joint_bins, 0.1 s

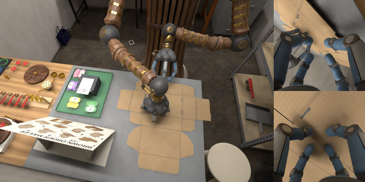R joints 22 50 -76 79 48 -94 -41, 704 -32 21, 0 0 -100, -3 100 0, 51, tips 0 -34 179, 34 1 179, -1 36 179, -35 0 178. L joints 47 37 -125 127 -19 -100 83, 498 -6 80, 74 2 -67, -67 -2 -74, 43, tips 0 28 178, 34 0 179, 0 -34 179, -34 0 179. Torso joints 412. Base. Camera 1058 -45 862, -49 -12 -86, -18 98 -4

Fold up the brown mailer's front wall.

128 128 128 128 128 128 128 73 128 128 128 128 127 128 128 128 128 128 128 128 136 137 118 130 131 133 136 61 128 131 129 128 128 128 128 128 128 128 128 128 128 128 128 128
